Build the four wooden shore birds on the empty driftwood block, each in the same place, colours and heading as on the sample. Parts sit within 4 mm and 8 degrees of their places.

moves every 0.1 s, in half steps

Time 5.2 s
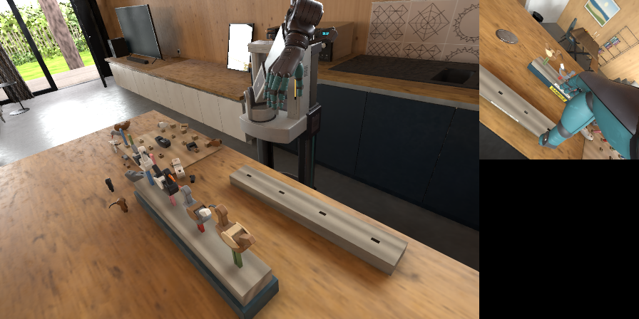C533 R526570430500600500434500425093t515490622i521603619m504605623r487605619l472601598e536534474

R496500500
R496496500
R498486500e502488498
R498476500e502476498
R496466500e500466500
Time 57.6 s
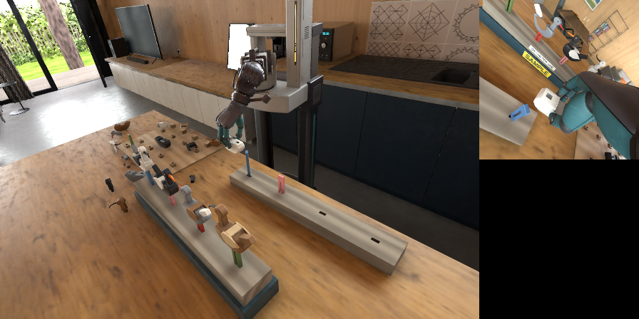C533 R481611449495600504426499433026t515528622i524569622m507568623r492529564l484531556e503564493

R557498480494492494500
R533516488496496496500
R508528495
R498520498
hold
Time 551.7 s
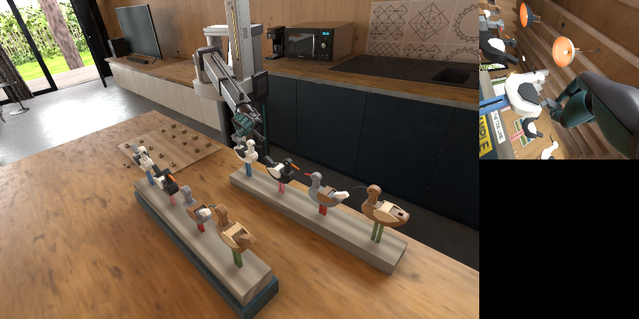C533 R482610457443515419537417458000t516536622i516563622m507534577r491530570l483531562e488617534

R496506500
R498508500
R498508498
hold
hold
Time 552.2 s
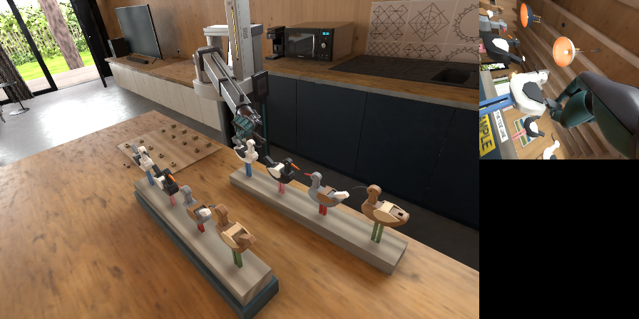C533 R482612457443515419537417458000t516536622i516563622m507534577r491530570l483531562e488619534

hold
R496504500
R496508500
R496510500
R498510500
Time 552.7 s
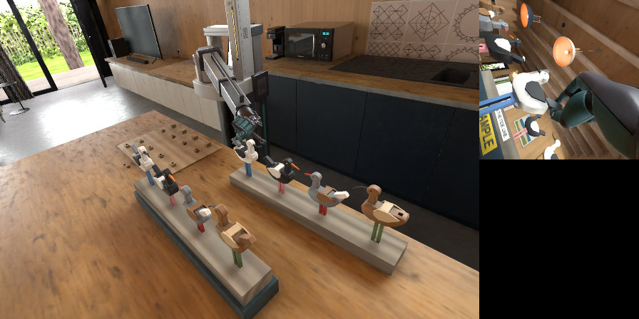C533 R482614457444515419537417458000t516536622i516563622m507534577r491530570l483531562e488620534

R498506500
hold
hold
R496500500t501504499i500498500m500500501r500500499
Rt500501500i500499500r500500499l500500501
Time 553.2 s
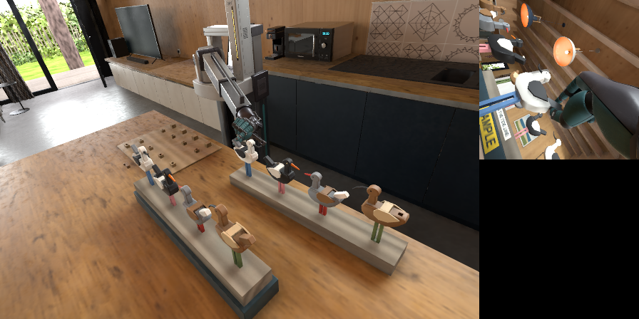C533 R482615457443515419537417458000t516536622i516563622m507534578r492530570l482531562e488621534

Rt500499500i500501500m500500499r499500500l500500499
Rm500500499r499500500l501500500
Rt500499500i500501500r500500499l501500500
Rt500499500i500501500r501500500
Rt500497500i500503500
Rt500492500i500505501m500501503r500500502l500501502
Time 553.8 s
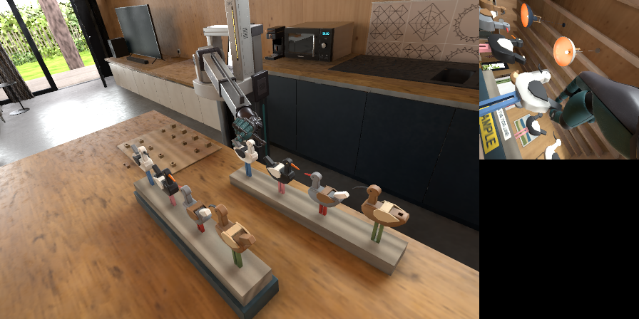C533 R482615457443515419537417458000t516535622i516565623m507534577r492530570l482530562e488621534

Ri499504500m500501506r500501503
Rt499495500i499501500m500502507l500500502
Rm500502506r500501503l500501502
Rr499501505l500501506
R498498502m500501502l500501506
